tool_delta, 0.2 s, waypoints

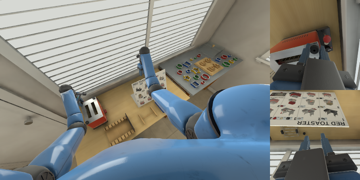R 71 621 616, 0 100 0, -74 0 -67, 36. L -494 753 364, 0 100 0, -7 1 100, 31. Base. Camera 952, 0 83 56, 100 0 0

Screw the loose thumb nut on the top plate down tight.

R500500500 L500500500500500446500 B500500500
